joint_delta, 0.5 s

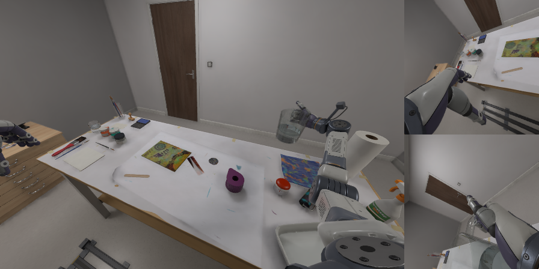R joints 36 48 38 50 82 -65 29, 598 -694 1256, 74 67 0, 66 -73 -17, 0, tips 64 96 80, 22 44 64, 5 46 59, -12 48 62, -30 53 81. L joints 81 64 -49 104 71 -92 33, 557 347 1323, 0 0 -100, -100 0 0, 96, tips 15 12 123, 21 -106 124, 4 -106 125, -13 -107 122, -28 -104 102. Torso joints 857. Base. Head -20 36. Camera 131 -33 1585, 76 -28 -58, -34 -94 0

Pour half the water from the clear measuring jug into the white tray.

R498503498502497498511500t500500500i501502499m500500499r500500499l500499500 L500501501503501499502500 B498497500
